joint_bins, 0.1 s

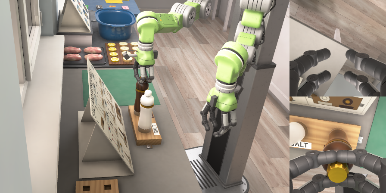R joints -35 0 78 26 132 131 -100, 470 80 188, 0 0 -100, -4 -100 0, 0, tips 18 -7 129, 18 5 129, -18 6 129, -18 -4 130. L joints 45 -10 77 50 106 163 -13, 384 502 229, 0 0 -100, -26 97 0, 21, tips 18 18 147, 18 -18 147, -18 -18 146, -18 18 147. Torso joints 763. Base. Camera 994 1253 887, -36 -78 -51, -92 37 8

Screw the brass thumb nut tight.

128 130 121 136 124 133 168 0 128 128 128 128 127 128 128 128 128 128 129 127 128 128 128 128 128 128 128 43 128 128 128 128 128 128 128 128 128 128 128 128 128 128 128 128
